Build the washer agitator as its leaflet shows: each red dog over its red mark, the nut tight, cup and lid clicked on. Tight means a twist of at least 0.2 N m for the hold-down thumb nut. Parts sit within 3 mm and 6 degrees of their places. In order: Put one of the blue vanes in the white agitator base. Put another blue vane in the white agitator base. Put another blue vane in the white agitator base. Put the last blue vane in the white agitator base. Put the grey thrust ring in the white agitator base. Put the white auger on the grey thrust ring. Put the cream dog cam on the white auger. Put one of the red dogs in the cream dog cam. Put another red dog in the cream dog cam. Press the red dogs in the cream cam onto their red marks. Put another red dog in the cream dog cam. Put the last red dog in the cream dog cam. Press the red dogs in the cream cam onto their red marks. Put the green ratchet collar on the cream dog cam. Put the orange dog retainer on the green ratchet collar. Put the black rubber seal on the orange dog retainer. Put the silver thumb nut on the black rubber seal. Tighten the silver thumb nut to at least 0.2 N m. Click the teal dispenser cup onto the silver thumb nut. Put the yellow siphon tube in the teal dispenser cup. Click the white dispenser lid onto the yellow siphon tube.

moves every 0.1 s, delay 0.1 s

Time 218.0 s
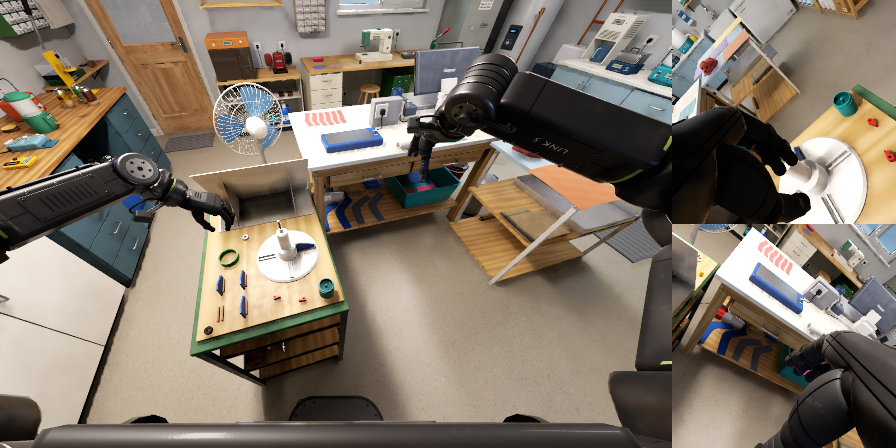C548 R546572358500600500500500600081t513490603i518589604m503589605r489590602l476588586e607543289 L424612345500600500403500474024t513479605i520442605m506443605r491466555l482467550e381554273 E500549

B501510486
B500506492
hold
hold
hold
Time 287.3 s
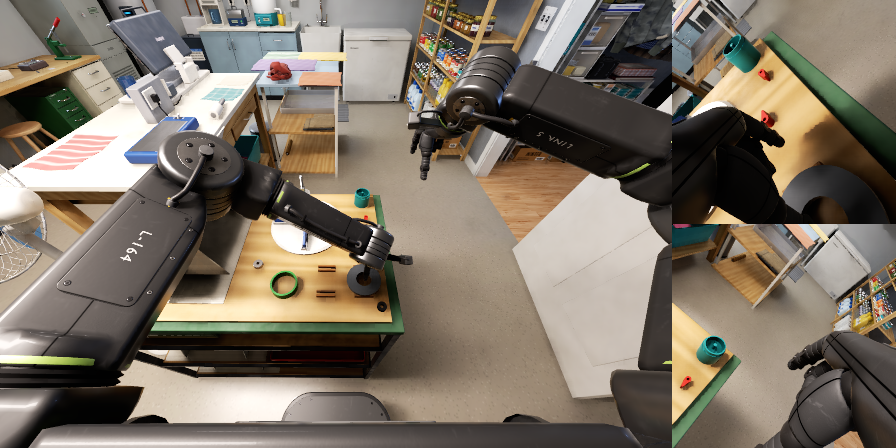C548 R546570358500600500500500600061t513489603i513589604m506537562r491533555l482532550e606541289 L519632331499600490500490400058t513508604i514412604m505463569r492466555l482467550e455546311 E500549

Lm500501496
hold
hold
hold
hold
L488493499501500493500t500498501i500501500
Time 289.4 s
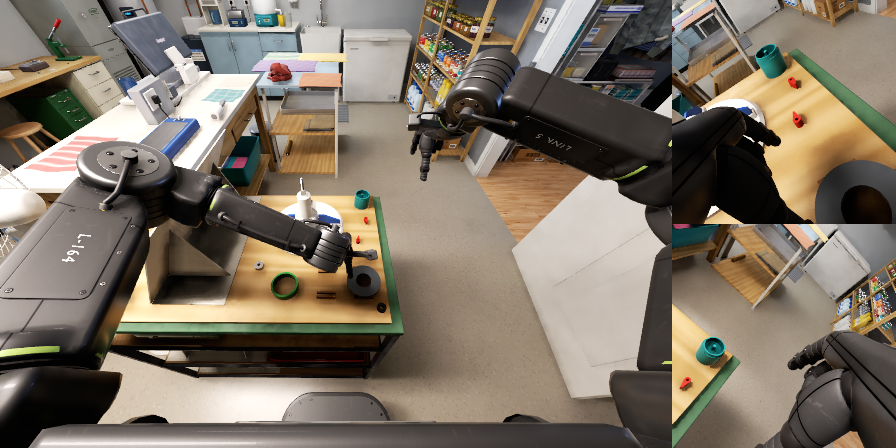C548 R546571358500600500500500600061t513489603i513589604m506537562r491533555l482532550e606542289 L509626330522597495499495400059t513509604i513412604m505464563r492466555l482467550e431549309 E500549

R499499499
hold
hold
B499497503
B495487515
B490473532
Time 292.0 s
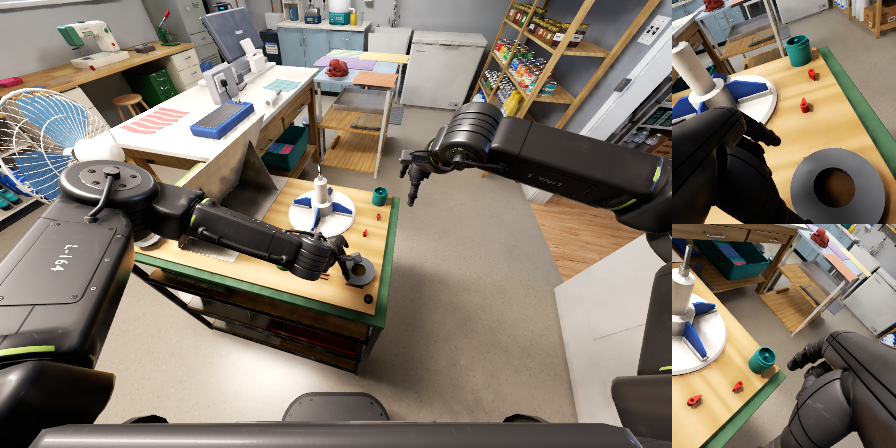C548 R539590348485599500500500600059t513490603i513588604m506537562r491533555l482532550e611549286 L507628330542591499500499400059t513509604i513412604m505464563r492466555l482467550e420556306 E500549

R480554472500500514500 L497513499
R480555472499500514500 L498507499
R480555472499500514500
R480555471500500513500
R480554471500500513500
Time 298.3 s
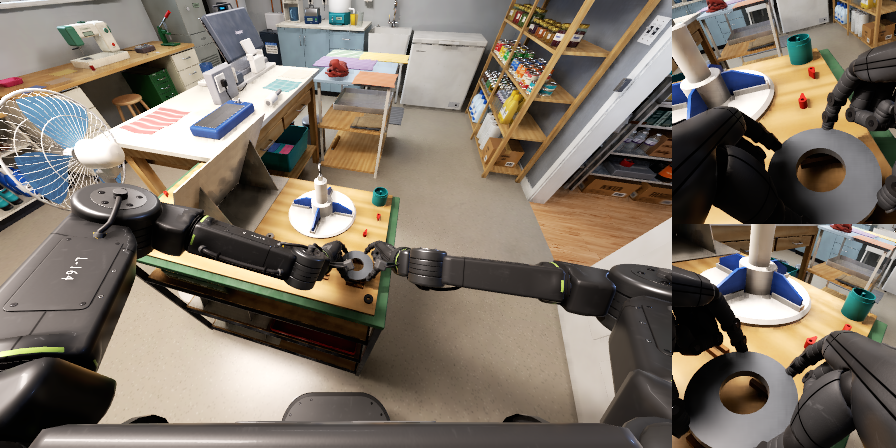C548 R520630331454589500500500600047t512499605i512578605m506538554r492535549l482534544e610576281 L506630332545589500500500400049t511502605i512419606m505462554r492466549l482466544e417559305 E500549

R478455514 L481456513t502493501r500499499l500500499
R479458521 L481459520
R480462527 L482462527e487466492
R480465532 L482464532
R480466535 L483466535
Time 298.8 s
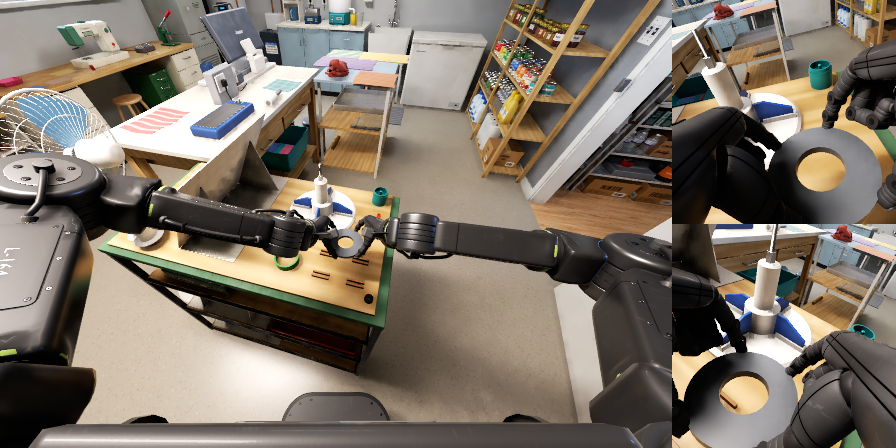C548 R513614340455589500500500600047t512499605i512578605m506538554r492535549l482534544e604569290 L498614340545589500500500400049t511502605i512419606m505462554r492465548l482466543e410546301 E500549

R481466536 L483466536
R481466536 L483467536
R481466537 L483467536e500473494
R481467537 L483467537e503473495
R481467537 L483466537e505475496
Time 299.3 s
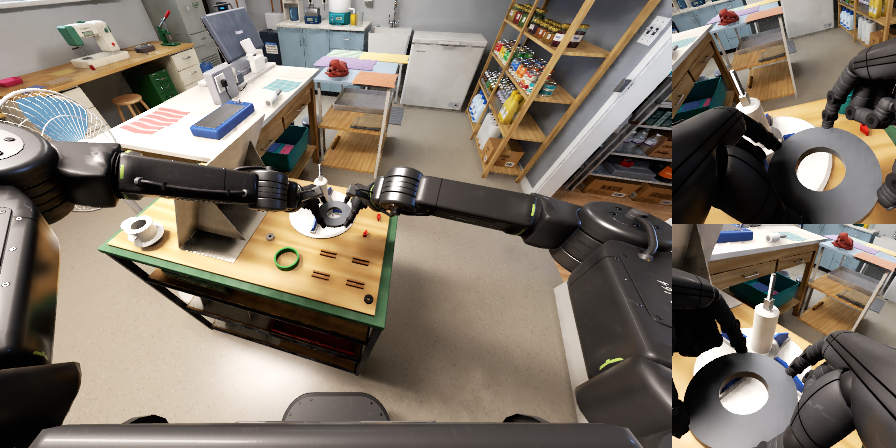C548 R506601355455589499499500600047t512499605i512578605m506538554r492535549l482534544e595563299 L491602355545589500500500400048t511502605i512419606m505462554r492465548l482466543e409535298 E500549

R481467537 L483466537e507477497
R481467537 L484466537e508481498
R482468537 L484468537t503494501e510486501
R484473539 L486473539
R486479542 L489479542
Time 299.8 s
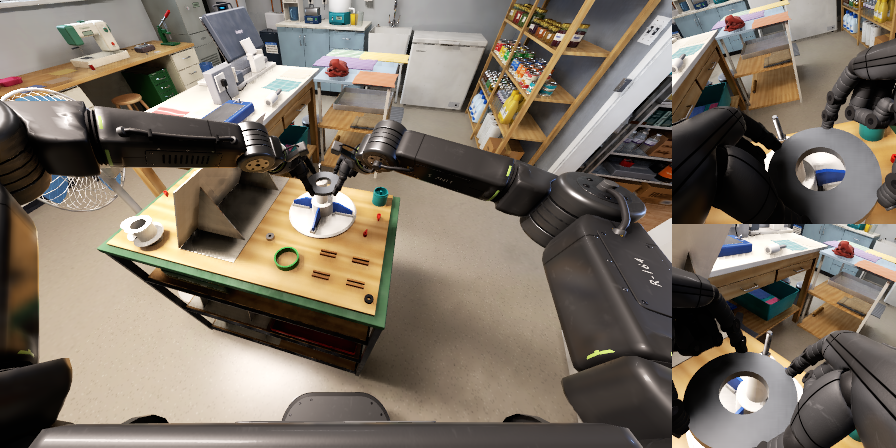C548 R498588372455589499499501600047t512499605i512578605m506538554r492535549l482534544e583556306 L483589372545589500500500400049t512502605i512419606m505462554r492465548l482466543e411528297 E500549

R489487546 L492487546
R491495546 L494495546
R494504540 L496504541
R495508531 L498509531
R497508518 L500508518
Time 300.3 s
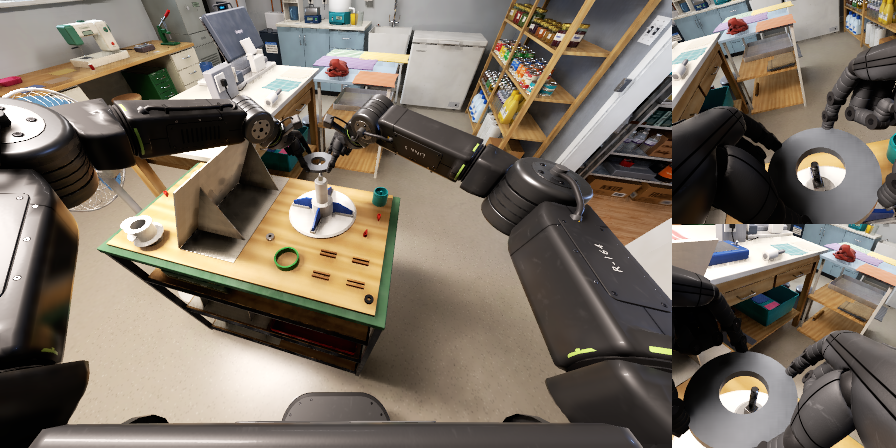C549 R496588388455589499499501600046t512499605i512578605m506538554r492535549l482534544e569555309 L481588388545589499500500400049t512502605i512419606m505462554r492465548l482466543e418535303 E500549

hold
hold
L502500499
hold
hold
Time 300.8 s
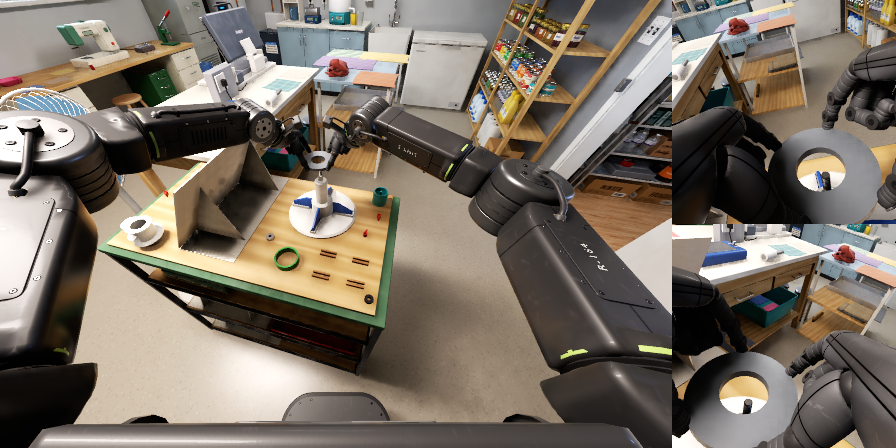C548 R495589390454589500500500600046t512499605i512578605m506538554r492535549l482534544e566556310 L480589390545589500500500400049t512502605i512419606m505462554r492465548l482466543e419537304 E500549

R500509499 L503509499
R502521499 L505521499e508510505
R503531499 L506531498e509514506
R503534499 L506534498e510516507
R502532498 L505532498
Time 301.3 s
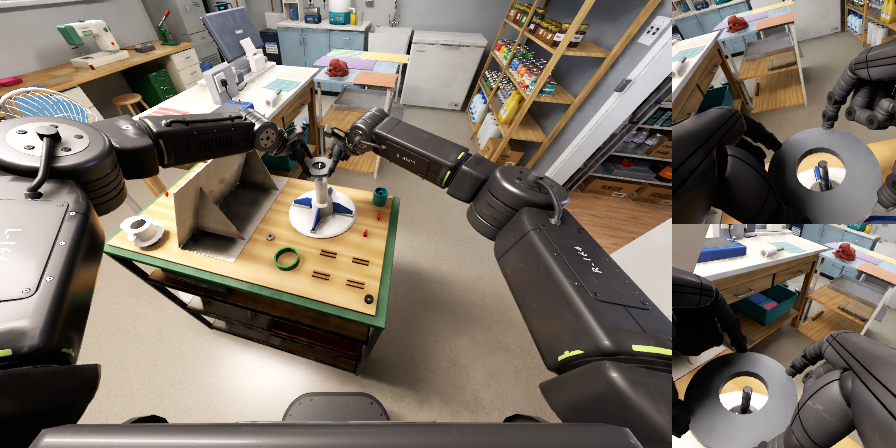C549 R496599390454589500500500600046t512499605i512578605m506538554r492535549l482534544e567560310 L481599390545589500500500400049t512502605i512419606m505462554r492465548l482466543e421540305 E500549

R501528498 L504527498
R500524498 L502524498
R499522498 L502522498
R499524498 L502525498
R499529498 L502529498
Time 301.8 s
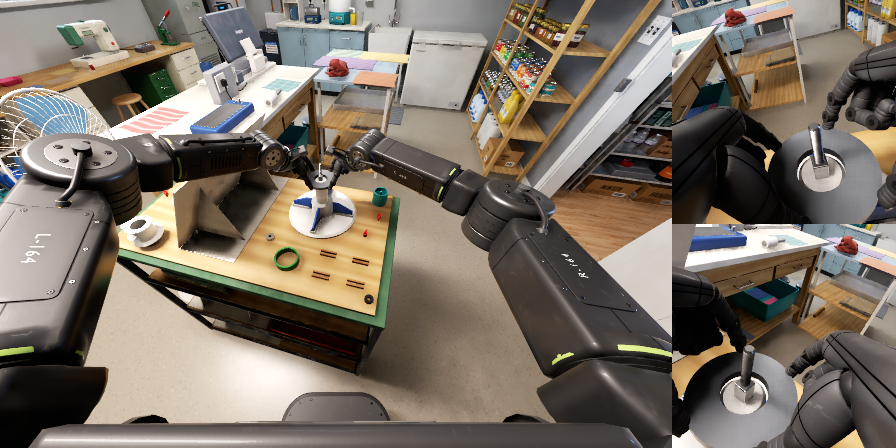C548 R496609390454589500500500600046t512499605i512578605m506538554r492535549l482534544e566565309 L481609391545589500500500400049t512502605i512419606m505462554r492465548l482466543e423546306 E500549

R499534498 L502534498
R499536498 L502536498e511521504
R499535498 L502535498
R499532498 L502532498
R500526498 L502526497
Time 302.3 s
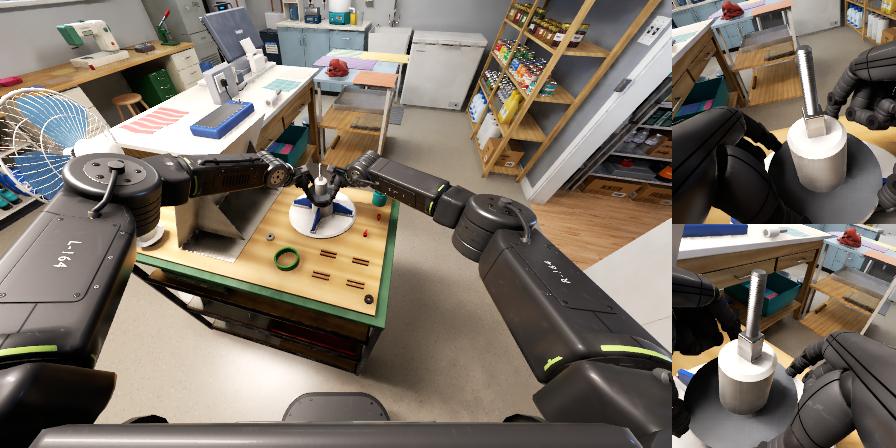C549 R496622390454589500500500600046t512499605i512578605m506538554r492535549l482534544e563572308 L481622391545589500500500400049t512502605i512419606m505462554r492465548l482466543e425554307 E500549

R499519498 L502520498
R499512498 L502512497
L502506498
hold
hold
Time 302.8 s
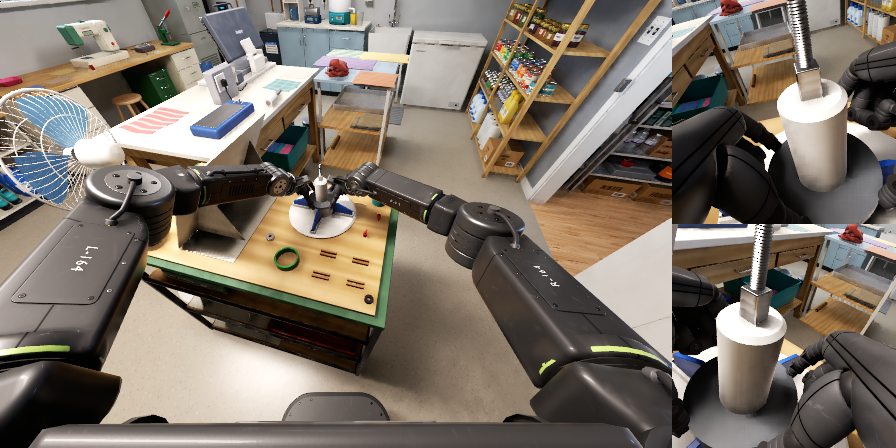C548 R496627391454589500500500600046t512499605i512578605m506538554r492535549l482534544e562574308 L481627391545589500500500400049t512502605i512419606m505462554r492465548l482466543e426557308 E500549

hold
Rt502506501i501494501 Lt502495501i500503501
Rt500501500i500499500 Lt500499500i500501500
Rt500499500i500501500 Lt500501500i500499500
Rt500499500i500501500 Lt500501500i500499500
Rt500498500i500502500 Lt500502500i500498500
Rt500498500i500502500 Lt501502500
Rt501494499i501507499m500499502r500500502l500500501 Lt501504499i501496499m500500502r500500502l500500501
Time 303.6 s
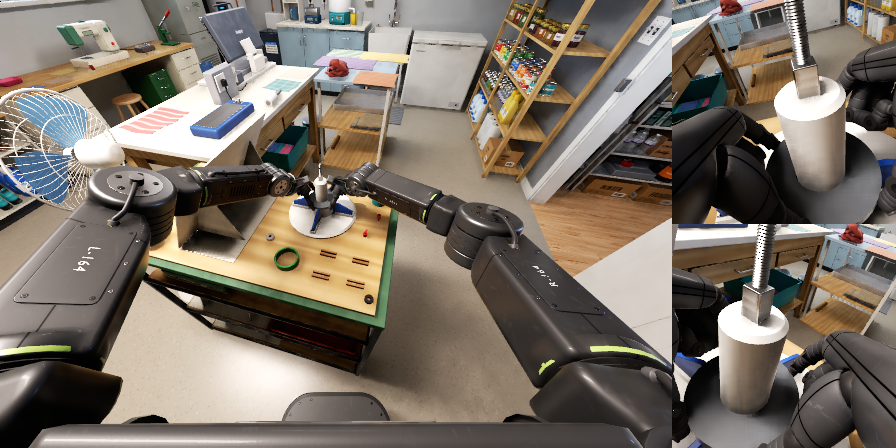C549 R496627390454589500500500600051t511496604i511581605m506538554r492535549l482534544e561574307 L482627391545589500500500400053t511506605i512416605m505462554r492465548l482466543e427558308 E500549

Rt501494499i501508499m500499504r500500503 Lt501504499i501496499m500501504l500500503
R501499498m500500505r500500503l501498503 Li501496499m500500505r500501505l500501502
Rm500500505r500500503l501498503 Lm500500505r500500503l501502503
Rt501499500m500500504 Lt500501500m500500504r499500503l501501503
Rr500500502 Ll501501502
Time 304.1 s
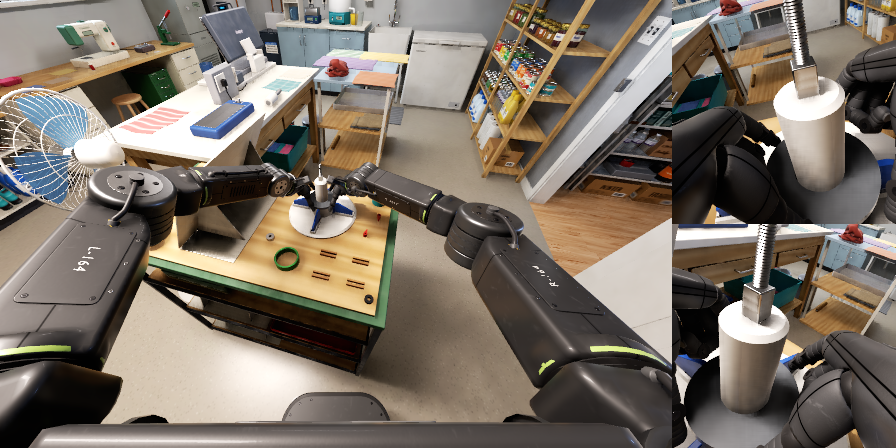C549 R496627390454589500500500600061t512490603i512589604m506537560r492535553l482533547e561574307 L482627391545589500500500400060t512510604i513412604m505463560r492465553l482467547e427557308 E500549

Rr500500502l500500501 Li500499500r500500502l500500502
Rm500500501l500500501
R501499498l500500501
R502499498r500499501l500500501 L500499497r500501501l500500501
R503499498 L498498497
R506497498 L494497498
R511494498 L490494498
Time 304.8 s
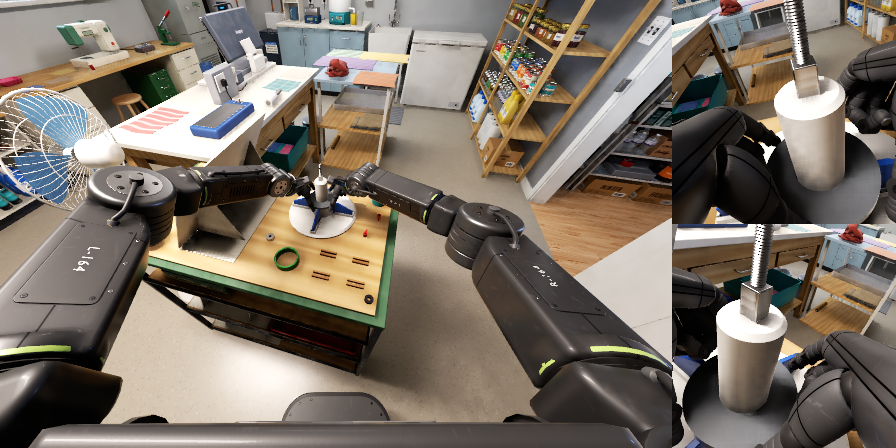C549 R497627390454589500500500600061t513489603i512589604m506537562r492534556l482532550e562574307 L481627390545589500500500400060t512510603i513412604m505463562r492466555l482467550e426557307 E500549

R516489498 L485489498
R521482498 L480482498
R525474498 L476474498
R525471498 L476471497
R518478498500500501500 L483478498
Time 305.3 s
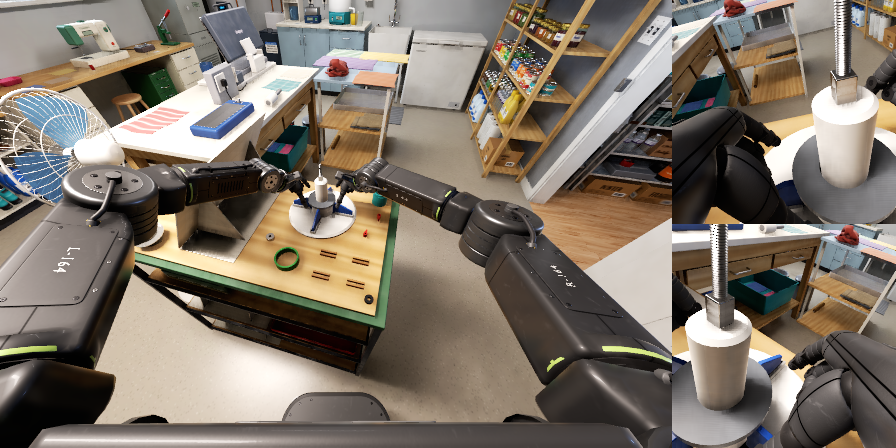C549 R505620390454589500500500600061t513489603i512589604m506537562r492534556l482532550e571571307 L473620391545589501500501400060t512510603i513412604m505463562r492466556l482467550e419554305 E500549

L491488497
hold
hold
hold
hold
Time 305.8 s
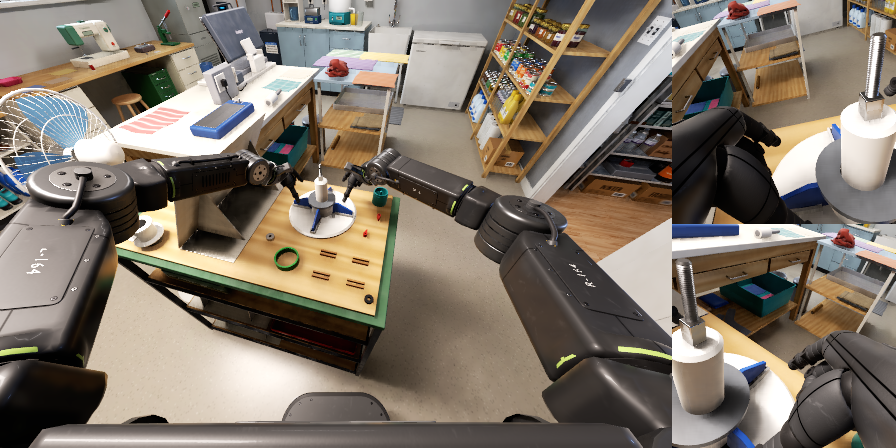C549 R507617390454589500500500600061t513489603i512589604m506537562r492534556l482532550e573570306 L471617390546589500500500400060t512510603i513412604m505463562r492466556l482467550e417553304 E500549

hold
R501499497
L502498497
hold
hold
R501499498
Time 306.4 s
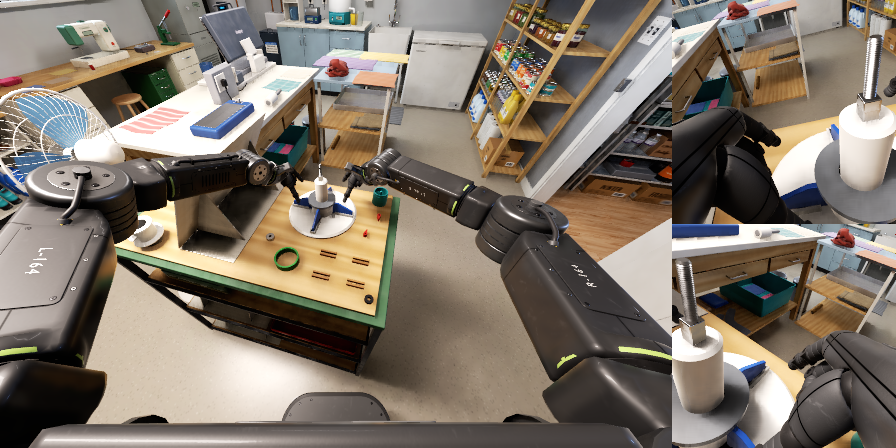C549 R507617390454589500500500600061t513489603i512589604m506537562r492534556l482532550e574569306 L471617390545589500500500400060t512510603i513412604m505463562r492466556l482467550e417553304 E500549

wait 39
Lm500500501
Li502499500m500500507
Li504499500m499495523
Li506499500m499474538
Li505499500m500455533
Lm501456518
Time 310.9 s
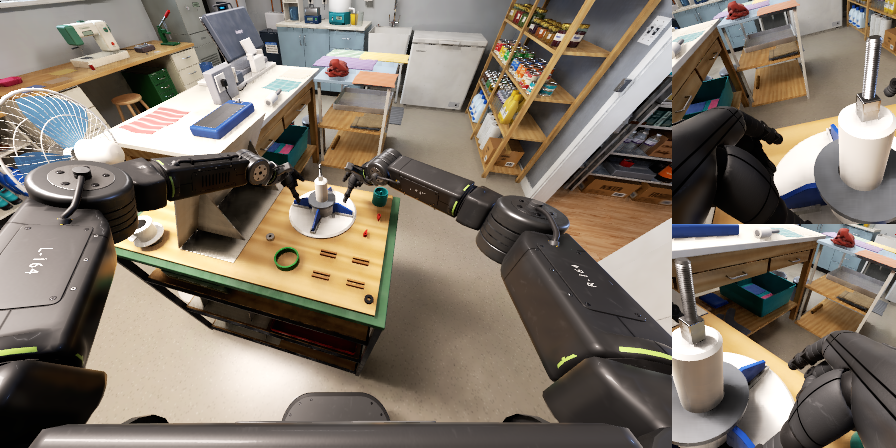C549 R508617390454589500500500600061t513489603i512589604m506537562r492534556l482532550e574569306 L471617390545589500500500400072t512510603i519412605m504440602r492466556l482467550e417553304 E500549

Lm501472504
Lm501487500
hold
R508498494500500498500 L497492495i500501500m500499499
R526496486500500494500 L488476487e485479491
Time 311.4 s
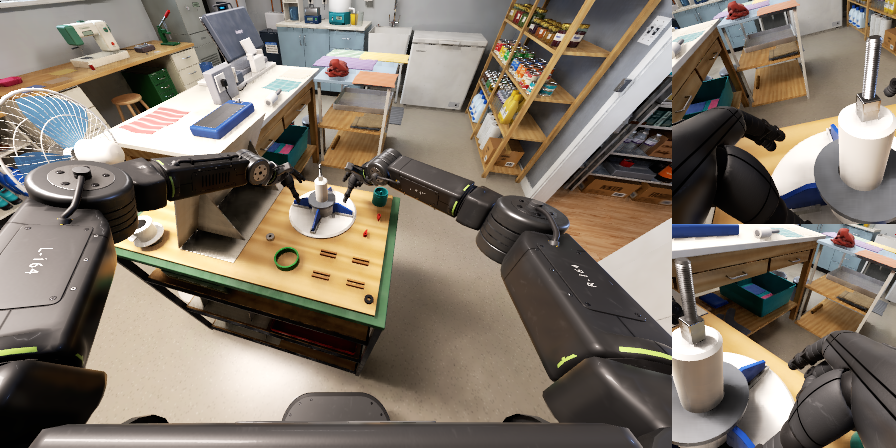C549 R508617390454589500500500600061t513489603i512589604m506537562r492534556l482532550e574569306 L471617390545589500500500400080t512510603i520411604m505411606r492466556l482467550e416552304 E500549

R544493477500500490500 L478458478m500501500e471467483
R556490471500500487500 L472447472
R561489467500500486500 L469442469500500501500
R562490467500500486500 L469441469
R563490468499499486500 L468441469
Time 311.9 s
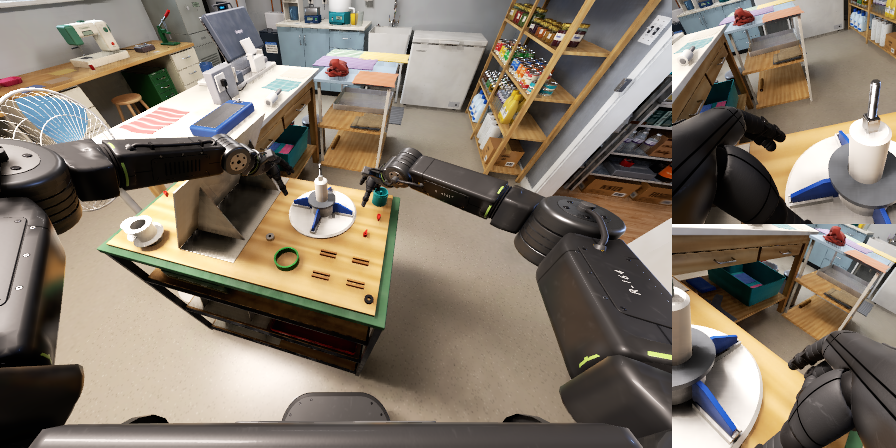C548 R529614380469595501500499600061t513489603i512589604m506537562r492534556l482532550e593564299 L460597381545589501501501400080t512510603i520412604m505412605r492466556l482467550e402539295 E500549

R563490468499499486500 L468441470
R563491468499499485500 L468441470e470482465
R563491467499500485500 L468441469e473484465
R563490468499500485500 L466444469e475488465
R563491468499500485500 L461451471e476496466
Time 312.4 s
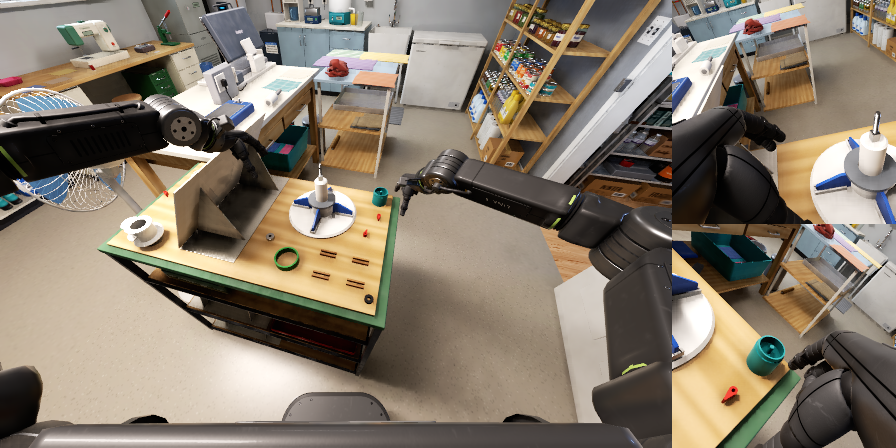C548 R552611369486599501500499600061t513489603i512589604m506537562r492534556l482532550e610559286 L449577371545589502501501400080t512510603i520412604m505412605r492466556l482467550e389531280 E500549

R556491472499500487500 L454461473e477502467
R538494480499500491500 L445476476e477509467
L437487478e478514467
L432495480e480517469
L429499481e483517471
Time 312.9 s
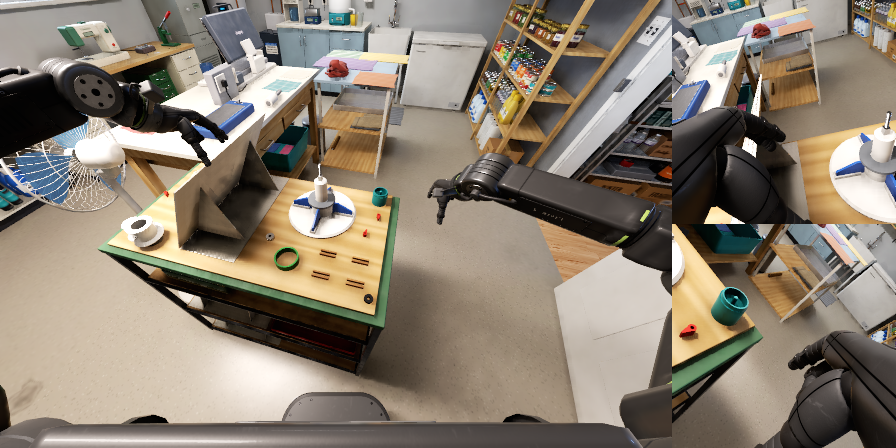C548 R569609361500600500500500600061t513489603i512589604m506537562r492534556l482532550e617556278 L428565361545589501501501400080t512510603i520412604m505412605r492466556l482467550e380535266 E500549

L429500480
L431501480500500502500
L433505482499500504500
L437513486499499508500
L443527493498499510500
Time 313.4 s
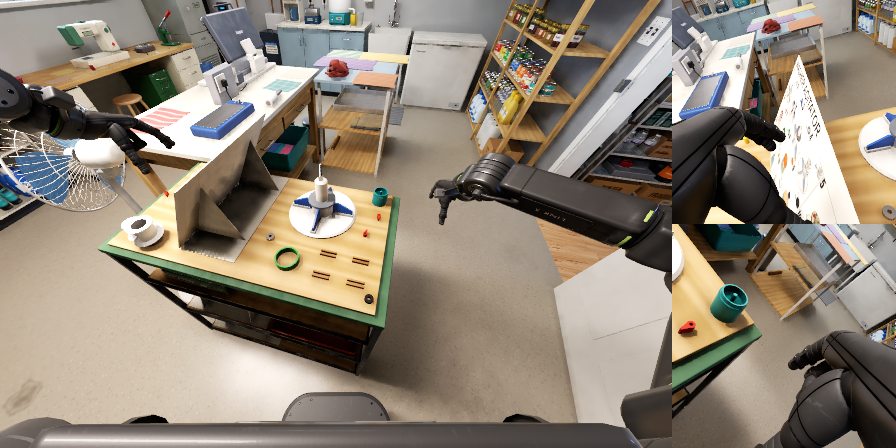C548 R570609361500600500500500600061t513489603i512589604m506537562r492534556l482532550e617556278 L398566354542591501501501400080t512510603i520412604m505412605r492466556l482467550e375541257 E500549

L449539499498498513500
L453548504498498514500
L455551506498498514500e503504510
L456553506498498514500
L455553506498497514500
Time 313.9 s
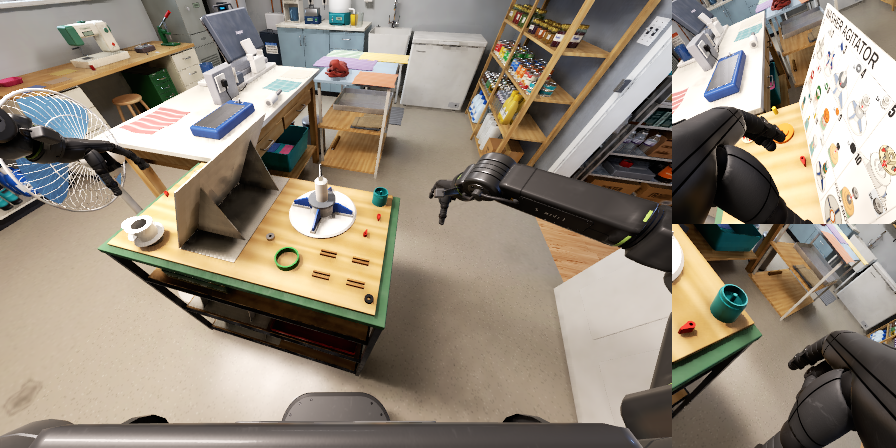C548 R570609361500600500500500600061t513489603i512589604m506537562r492534556l482532550e617556278 L380582355528596499503498400080t512510603i520412604m505412605r492466556l482467550e375544258 E500549

L456553506498497514500
L456554506498497515500
L456554507498498515500
L459553506498498514500
L467550505499498511500
